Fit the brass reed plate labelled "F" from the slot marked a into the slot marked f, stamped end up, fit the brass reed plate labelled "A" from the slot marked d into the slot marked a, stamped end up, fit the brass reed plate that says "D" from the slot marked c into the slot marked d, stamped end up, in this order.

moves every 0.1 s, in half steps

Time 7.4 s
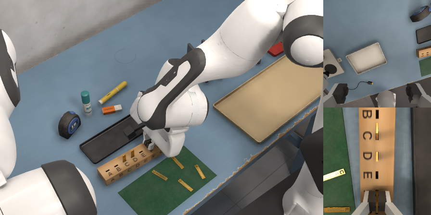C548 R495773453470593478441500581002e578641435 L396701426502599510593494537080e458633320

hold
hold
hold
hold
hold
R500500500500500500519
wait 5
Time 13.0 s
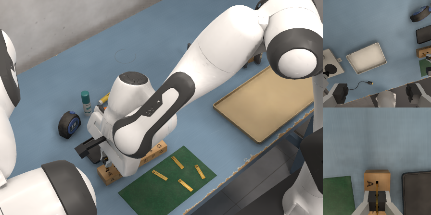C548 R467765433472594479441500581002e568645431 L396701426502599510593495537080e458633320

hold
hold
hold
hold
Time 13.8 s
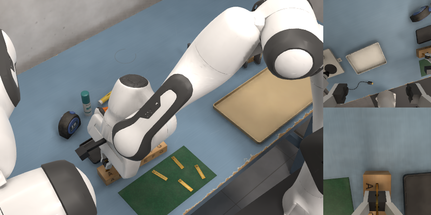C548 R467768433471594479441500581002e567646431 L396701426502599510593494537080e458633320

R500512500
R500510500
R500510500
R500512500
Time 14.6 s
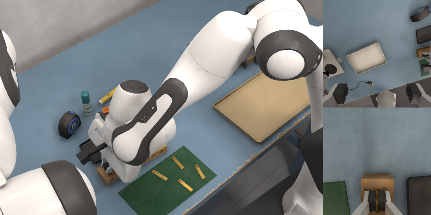C548 R467773433471594479441500581002e564648433 L396701426502599510593494537080e458633320

hold
hold
R500502500500500500519
hold
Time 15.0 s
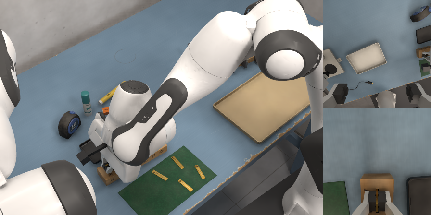C548 R467773433471594479441500581002e564649433 L396701426502599510593494537080e458633320

hold
hold
hold
hold
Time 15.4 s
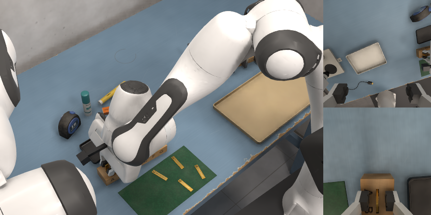C548 R467773433471594479441500581021e564649433 L396701426502599510593494537080e458633320

hold
hold
R504488503
R509476506
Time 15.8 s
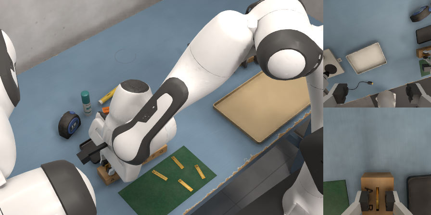C548 R468771433471594479441500581021e564648433 L396701426502599510593494537080e458633320

R521464516
R534460523
R547470532
R552490535
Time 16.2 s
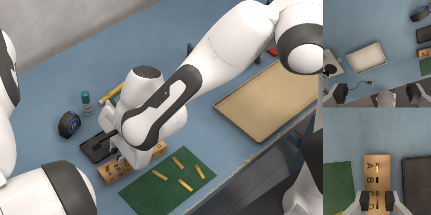C548 R474764438471593480441499581021e573642431 L396701426502599510593494536080e458633320

R543502531
R527502518
R513500507
hold
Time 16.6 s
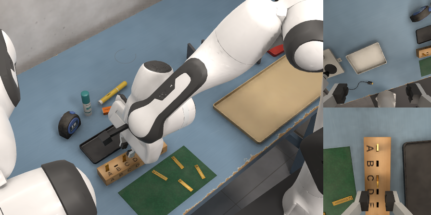C548 R481764443471593479441500581021e577641432 L396701426502599510593494536080e458633320

hold
hold
hold
hold
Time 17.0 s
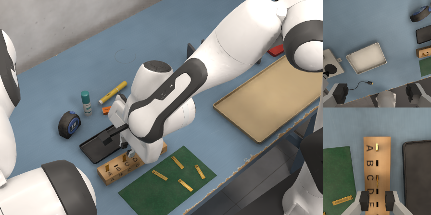C548 R481765443471594479441500581021e577641432 L396701426502599510593494536080e458633320

R496510499
R495518497
R491528494
R491530494
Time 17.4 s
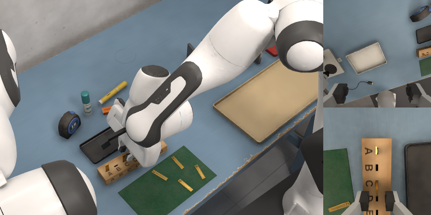C548 R480768442471594479441500581021e573642433 L396701426502599510593495537080e458633320

R493528495
R493520496
R495510497
hold
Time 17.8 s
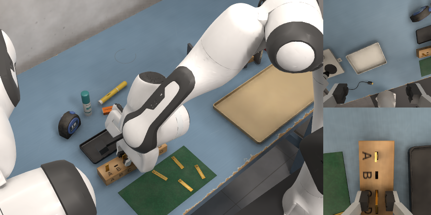C548 R478773441471594479441500581021e569645435 L396701426502599510593495537080e458633320

hold
R502500500500500500479
hold
hold
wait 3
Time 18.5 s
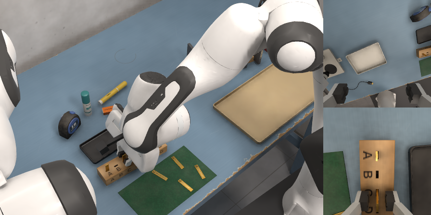C548 R479773441471594479441500581021e570645435 L396701426502599510593494537080e458633320

hold
hold
hold
hold
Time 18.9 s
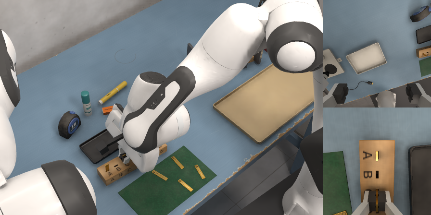C548 R479773441471594479441500581002e570645435 L396701426502599510593494537080e458633320

hold
hold
R500486500
R500472500
R500462500
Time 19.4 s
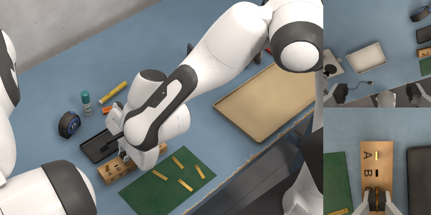C548 R479770441471593479441500581002e572644433 L396701426502599510593494537080e458633320

R502460502
R516464511
R529476520
R529502520
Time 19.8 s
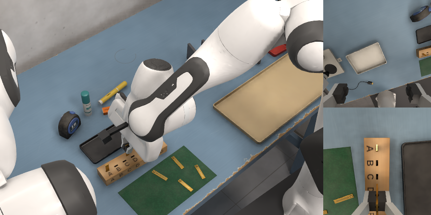C548 R481763443471594480441500581002e578640431 L396701426502599510593494537080e458633320

R518522514
R509526506
R502514502
hold
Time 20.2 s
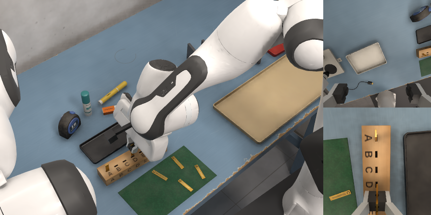C548 R484766446471593479442500581002e577641432 L396701426502599510593494536080e458633320

hold
R502500500
hold
hold
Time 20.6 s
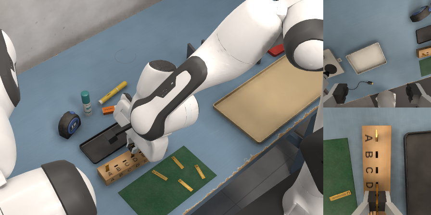C548 R484766445471594479441500581002e577641432 L396701426502599510593494537080e458633320

R500504500
R500510500
R500512500
R500512500
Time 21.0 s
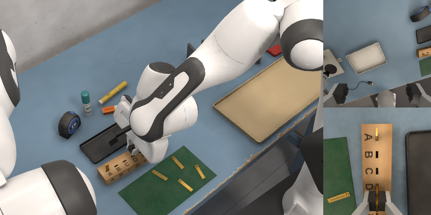C548 R484768445471594479441500581002e576641433 L396701426502599510593494537080e458633320

R500510500
R500512500
R500512500
R500512500
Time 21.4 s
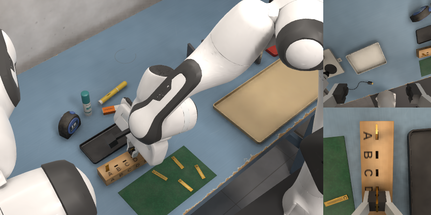C548 R484771445471594479441500581002e574642434 L396701426502599510593494537080e458633320

R500510500
R500510500
R500508500
hold
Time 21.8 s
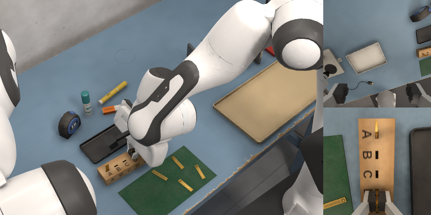C548 R484773445471594479441500581002e573643435 L396701426502599510593494537080e458633320

hold
R500502500500500500519
hold
hold
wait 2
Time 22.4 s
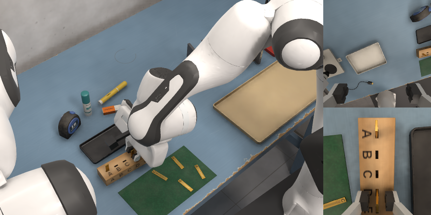C548 R484773445471594479441500581021e572643435 L396701426502599510593494537080e458633320

hold
R500496500
R504484503
R511468506500500500540
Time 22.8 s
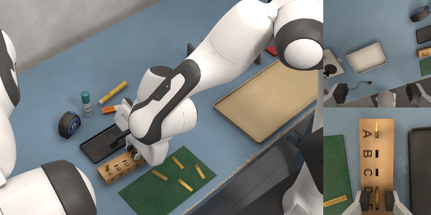C548 R485771446471594479441500581021e574643434 L396701426502599510593494537080e458633320

R518442512500500500540
R523422517500500500540
R527414520500500500540
R527420518500500500530
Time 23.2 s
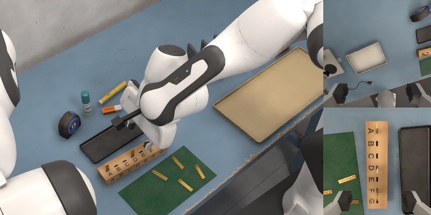C548 R490754449471593480442499581078e587636428 L396701426502599510593494537080e458633320

R520440514
R513462509
R505484505
hold
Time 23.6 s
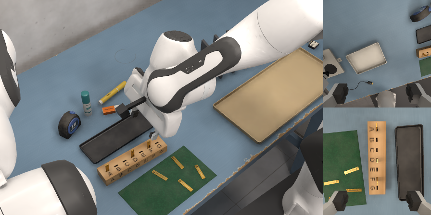C548 R492747451471593480442499581080e595634423 L396701426502599510593494536080e458633320

hold
hold
hold
hold
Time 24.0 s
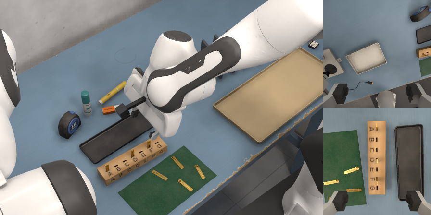C548 R492747451471593480442499581080e595634424 L396701426502599510593494536080e458633320

hold
hold
hold
hold
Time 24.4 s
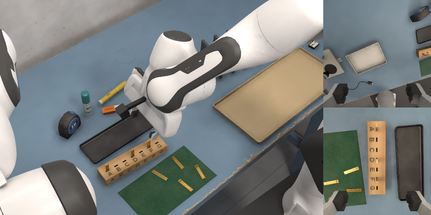C548 R492747451471593480442499581080e595634424 L396701426502599510593494536080e458633320

done
